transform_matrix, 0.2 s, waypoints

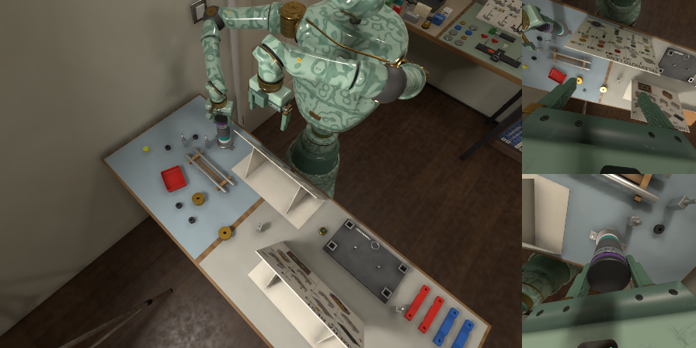R 399 -320 938, -1 0 -100, 51 -86 0, 59. L 476 -2 1294, 0 0 -100, 0 100 0, 110. Base. Camera 923 337 1941, -38 -30 -87, -65 76 2
right matrix: 0.859 0.511 -0.013 0.399 0.511 -0.860 -0.004 -0.320 -0.013 -0.003 -1.000 0.938; gripper: 0.059
left matrix: -1.000 -0.001 -0.002 0.476 -0.001 1.000 0.000 -0.002 0.002 0.000 -1.000 1.294; gripper: 0.110
base: 0.000 0.000 0.000

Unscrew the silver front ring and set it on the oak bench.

right matrix: 0.598 0.801 -0.013 0.400 0.801 -0.598 0.004 -0.320 -0.005 -0.012 -1.000 0.939; gripper: 0.049
left matrix: -1.000 -0.001 -0.002 0.476 -0.001 1.000 0.001 -0.002 0.002 0.001 -1.000 1.294
